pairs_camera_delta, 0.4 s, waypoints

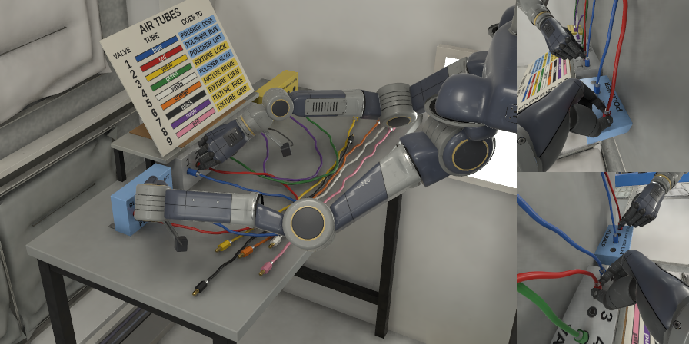R -133 -19 1728, -62 39 68, -52 45 -73, 1, tips 21 34 124, 16 56 125, 6 45 63, -11 43 56, -22 42 51. L -256 91 1553, -62 34 70, -55 44 -71, 0, tips 18 -37 124, 16 -59 126, 6 -45 62, -10 -43 56, -22 -42 51. Base. Camera 933, -1 -86 -52

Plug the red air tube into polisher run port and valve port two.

R: position x=-1 y=+0 z=+1 rotation rx=+0.1 ry=-0.6 rz=+0.2 grip=+5 thumb thumb_x=+0 thumb_y=-5 thumb_z=+0 index index_x=-1 index_y=+5 index_z=+0 middle middle_x=+0 middle_y=+0 middle_z=+0 ring ring_x=+0 ring_y=+0 ring_z=+0 little little_x=+1 little_y=+0 little_z=+0 | L: position x=-2 y=+0 z=+1 rotation rx=+0.0 ry=-0.1 rz=+0.1 grip=-1 thumb thumb_x=+1 thumb_y=-29 thumb_z=-13 index index_x=+7 index_y=+32 index_z=-16 middle middle_x=+0 middle_y=+0 middle_z=+0 ring ring_x=+0 ring_y=+0 ring_z=+0 little little_x=+0 little_y=+0 little_z=+0 | base forward=+0 left=+0 turn_left=+0.0
